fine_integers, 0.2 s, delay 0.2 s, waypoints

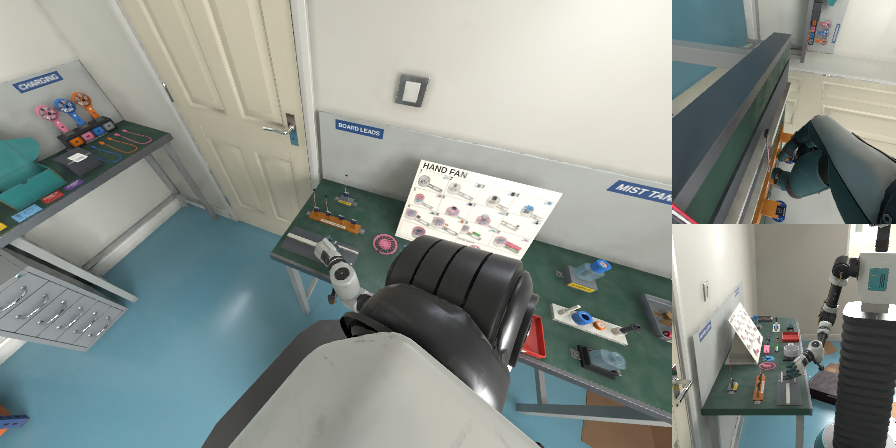R 352 -385 833, 30 -79 -53, 95 30 9, 3, tips 15 34 124, 16 59 125, 6 44 74, -10 40 66, -21 39 60. Base. Head -48 52. Camera 40 -60 1540, 41 -46 -79, -74 -67 0
35180,-38499,83297,13445,17402,-6368,255,1516,3408,12392,1566,5933,12511,635,4391,7393,-999,4037,6563,-2109,3895,5960,0,0,0,-8376,9076

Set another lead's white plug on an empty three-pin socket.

35198,-38526,82874,13305,17490,-6377,281,1527,3385,12397,1538,5872,12489,632,4393,7405,-996,4040,6510,-2073,3891,5963,-1,3,1,-8371,9076
